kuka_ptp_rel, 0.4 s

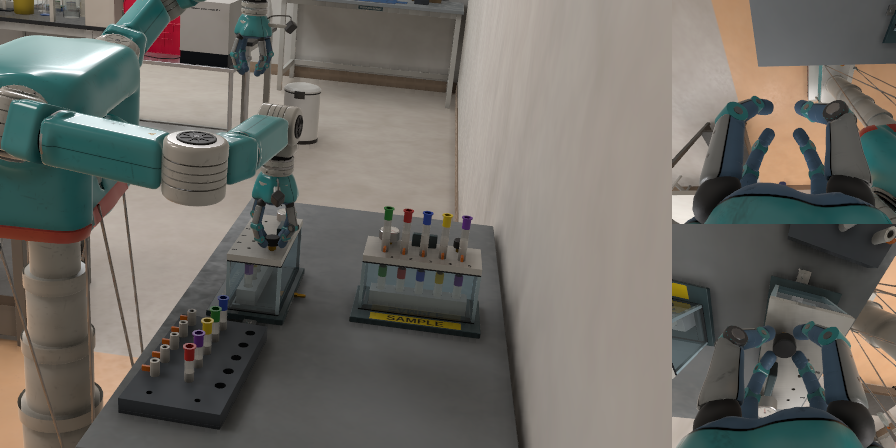R joints 81 38 -70 99 -93 92 114, 440 -97 969, 0 -1 -100, -80 61 0, 31, tips 0 -22 123, 23 0 124, 0 22 123, -22 0 123. L joints 78 106 -50 114 -63 106 -17, 321 439 1169, -1 0 -100, 62 -78 0, 36, tips 0 25 123, 25 0 123, 0 -25 123, -25 0 123. Torso joints 458. Base. Camera 564 -1541 1555, -1 93 -36, 100 4 8

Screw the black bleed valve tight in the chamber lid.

R: PTP_REL {A1 0.36, A2 0.33, A3 -0.56, A4 0.37, A5 0.23, A6 -0.56, A7 -44.50}
R: GRIP(31.6)
L: GRIP(36.0)
